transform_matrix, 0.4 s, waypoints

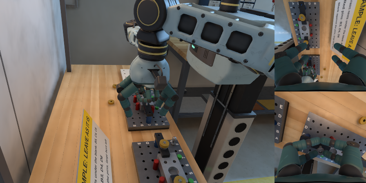R 332 30 89, 13 6 -99, 40 -91 0, 0, tips 19 -6 109, 19 7 109, -19 14 109, -19 -13 109. L 403 301 251, 0 0 -100, 100 -1 0, 64, tips 19 40 124, 19 -39 124, -19 -40 124, -19 40 124. Base. Camera 513 667 516, -20 -84 -50, -98 18 9
right matrix: 0.905 0.405 0.129 0.332 0.401 -0.914 0.055 0.030 0.140 0.002 -0.990 0.089; gripper: 0.000; thumb: 0.019 -0.006 0.109; index: 0.019 0.007 0.109; middle: -0.019 0.014 0.109; ring: -0.019 -0.013 0.109
left matrix: 0.011 1.000 -0.001 0.403 1.000 -0.011 -0.001 0.301 -0.001 -0.001 -1.000 0.251; gripper: 0.064; thumb: 0.019 0.040 0.124; index: 0.019 -0.039 0.124; middle: -0.019 -0.040 0.124; ring: -0.019 0.040 0.124
base: 0.000 0.000 0.000

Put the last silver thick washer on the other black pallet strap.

right matrix: 0.905 0.405 0.129 0.331 0.401 -0.914 0.057 0.030 0.141 0.000 -0.990 0.076; thumb: 0.019 -0.004 0.108; index: 0.019 0.006 0.108; middle: -0.019 0.011 0.108; ring: -0.019 -0.010 0.107
left matrix: 0.011 1.000 -0.001 0.403 1.000 -0.011 0.000 0.301 0.000 -0.001 -1.000 0.251; thumb: 0.019 0.041 0.124; middle: -0.019 -0.039 0.123
